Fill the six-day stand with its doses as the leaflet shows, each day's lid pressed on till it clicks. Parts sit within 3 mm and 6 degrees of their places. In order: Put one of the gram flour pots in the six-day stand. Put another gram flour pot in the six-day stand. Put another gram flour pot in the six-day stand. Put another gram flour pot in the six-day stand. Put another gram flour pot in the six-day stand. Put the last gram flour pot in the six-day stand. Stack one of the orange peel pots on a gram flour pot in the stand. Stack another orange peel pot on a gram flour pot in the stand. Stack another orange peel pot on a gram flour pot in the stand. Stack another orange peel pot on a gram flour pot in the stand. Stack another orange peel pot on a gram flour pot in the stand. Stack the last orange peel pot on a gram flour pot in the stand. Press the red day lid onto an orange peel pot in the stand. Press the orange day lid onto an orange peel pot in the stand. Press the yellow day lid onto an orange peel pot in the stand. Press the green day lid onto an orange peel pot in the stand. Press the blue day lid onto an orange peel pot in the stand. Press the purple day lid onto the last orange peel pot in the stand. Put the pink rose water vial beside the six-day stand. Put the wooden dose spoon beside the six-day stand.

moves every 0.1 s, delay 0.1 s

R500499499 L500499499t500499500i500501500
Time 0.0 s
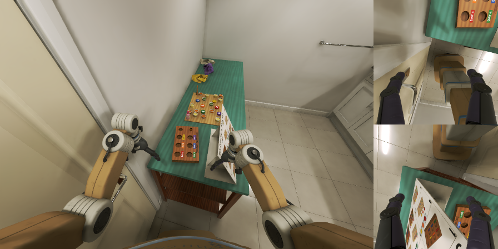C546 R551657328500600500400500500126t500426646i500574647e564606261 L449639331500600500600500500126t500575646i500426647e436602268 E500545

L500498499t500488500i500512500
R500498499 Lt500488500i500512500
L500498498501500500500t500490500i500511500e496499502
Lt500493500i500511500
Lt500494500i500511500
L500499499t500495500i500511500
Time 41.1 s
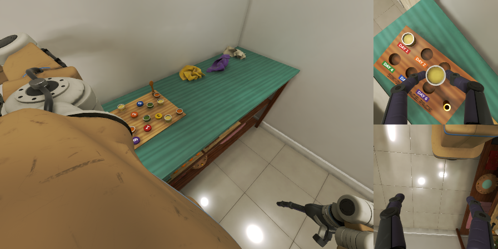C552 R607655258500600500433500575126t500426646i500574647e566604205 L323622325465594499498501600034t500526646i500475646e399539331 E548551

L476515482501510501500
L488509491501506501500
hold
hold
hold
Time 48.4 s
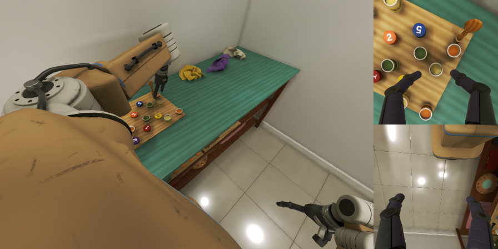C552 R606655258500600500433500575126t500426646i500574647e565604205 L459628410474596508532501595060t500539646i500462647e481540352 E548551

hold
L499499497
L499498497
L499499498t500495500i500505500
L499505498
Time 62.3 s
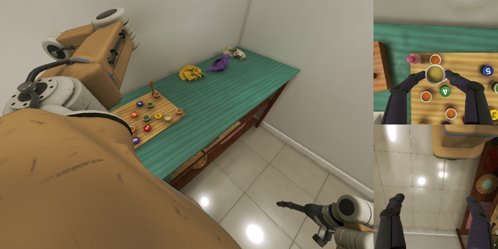C552 R606655258500600500433500575126t500426646i500574647e565604205 L387615375479596521570499572035t500525645i500474646e452531356 E548551

L470494456499487500500
L469496455500487500500
L470497456500487500500
L468498456500486500500
L468501457499487500500
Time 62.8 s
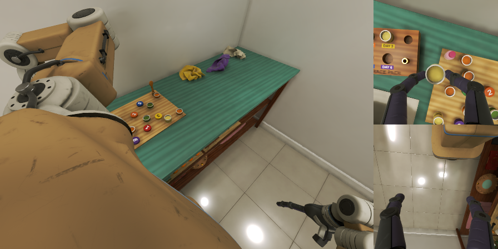C552 R606655258500600500433500575126t500426646i500574647e565604205 L371612352475596515551500586035t500525645i500474646e437531354 E548551

L467504457499487500500
L467505457500487500500
L466506458500487500500
L466506458500487501500
L466506459500487501500
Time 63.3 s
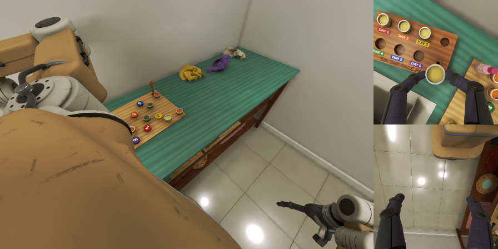C552 R606655258500600500433500575126t500426646i500574647e566604205 L353615329473596508528500596035t500525645i500474646e417534346 E548551

L465507459500487501500
L464508460500487500500
L463508460500486501500
L464508462500487501500
L463509463501487501500
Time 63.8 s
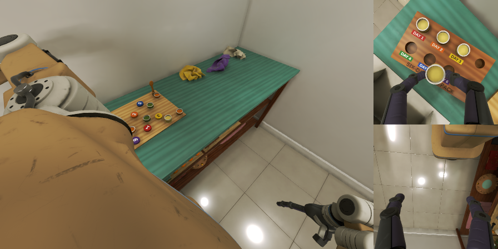C552 R607655258500600500433500575126t500426646i500574647e566604205 L334620308472596501504501600035t500525645i500474646e399539331 E548551

L464509465501488501500
L469511469500490501500
L477512477500493501500
L488508488501496501500
hold
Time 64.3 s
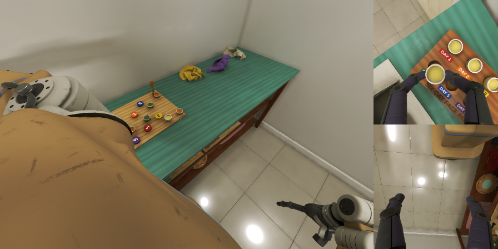C552 R607655258500600500433500575126t500426646i500574647e566604206 L318626292472596495484501599035t500525645i500474646e387544309 E548551

L500499500500500501500
L500498501500500501500
L500500500
L501508500
L501515500
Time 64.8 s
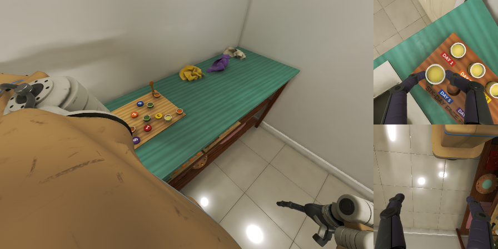C552 R607655258500600500433500575126t500426646i500574647e566604205 L316627291471596495483500598035t500525645i500474646e386545307 E548551

L501516500
L501513500
L501511499
L501511499
L500507499
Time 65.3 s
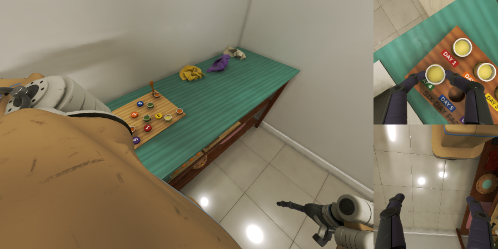C552 R607655258500600500433500575126t500426646i500574647e566604205 L317635292471596495483500598034t500525645i500474646e386549305 E548551

hold
hold
L501499499500501500500t500494499i500509498
L501499499500503500500t500498500i500503500
L501498499500503500500t500501500i500499500
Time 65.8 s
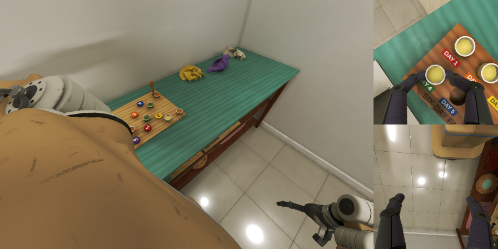C552 R607655258500600500433500575126t500426646i500574647e566604205 L317637292471596495483500599035t500526646i500474646e386550305 E548551

L501498499500503500500t500503500i500497500
L500496499500503500500t500505500i500495500
L500493500t500512500i500489500
L502483501501498500500t500509500i500491500
L507475504500496500500t500506500
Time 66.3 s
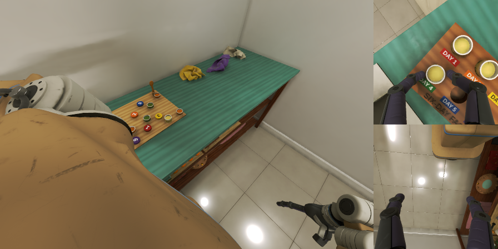C552 R607655258500600500433500575126t500426646i500574647e566604205 L317636292471596496488500599048t500533646i500468646e386550305 E548551

L519477515500502500500
L531483528500509499500
L539489534500512499500
L542493535500512499500
L542495534500513498500
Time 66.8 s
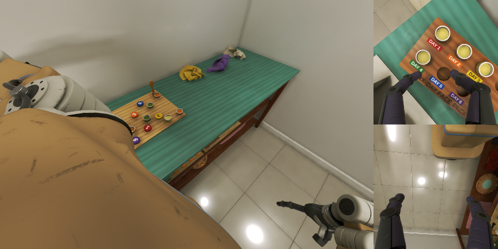C552 R607655258500600500433500575126t500426646i500574647e566604205 L328627302471596499496499600059t500538646i500462646e394543324 E548551

L542495534499513498500
L542496533499513498500
L544496532500513498500
L544497531500513498500
L543497529500513499500
